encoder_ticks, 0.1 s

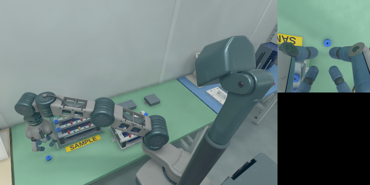R joints -21 -40 56 35 1 89 8, 471 516 144, 0 -1 -100, 61 79 -1, 38, tips 0 -28 157, 28 0 157, 0 28 157, -28 0 157. Torso joints 549. Base. Camera -150 453 921, 62 -45 -64, -52 -85 10
1813,1590,2690,2443,2056,3065,2134,38,0,-28,157,28,0,157,0,28,157,-28,0,157,549,0,0,2048

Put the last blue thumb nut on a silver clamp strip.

1794,1605,2721,2466,2068,3007,2059,37,0,-28,157,28,0,157,0,28,157,-29,0,158,549,0,0,2048
